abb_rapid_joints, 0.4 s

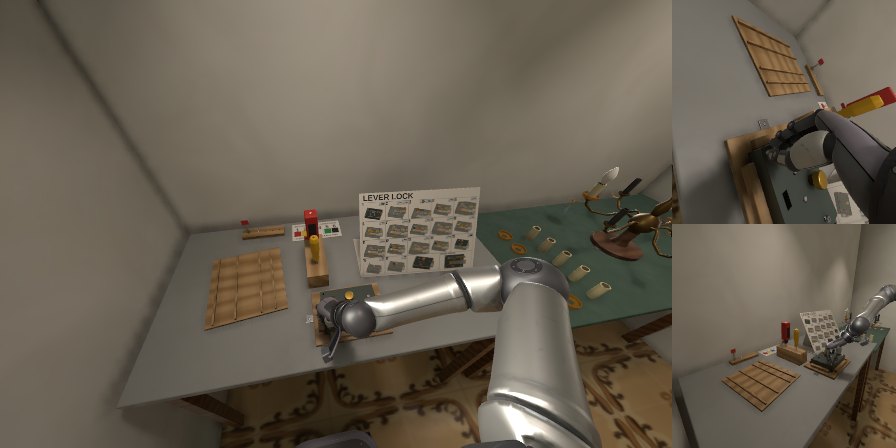R joints 91 49 58 130 29 50 -102, 402 -38 893, 0 0 -100, 87 49 1, 2, tips 12 31 105, 20 45 106, 5 47 106, -8 34 55. Torso joints 837. Base. Camera 132 -16 1515, 72 -13 -68, -17 -98 0
MoveAbsJ [91.0,49.2,57.8,129.7,28.7,50.5,-102.2], vmax, fine, tool0;
g_MoveTo 2.3;
Set_thumb [12.4,31.2,104.7];
Set_index [20.0,45.5,105.7];
Set_middle [4.8,46.6,105.7];
Set_ring [-8.3,33.9,54.7];
Set_torso [836.7];
Set_base [0.0,0.0,0.0];

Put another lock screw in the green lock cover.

MoveAbsJ [90.4,49.2,57.6,129.4,27.8,50.3,-101.9], vmax, fine, tool0;
g_MoveTo 0.0;
Set_thumb [12.6,33.0,104.2];
Set_index [19.3,45.0,105.2];
Set_middle [4.8,45.0,104.6];
Set_ring [-8.3,33.9,54.8];
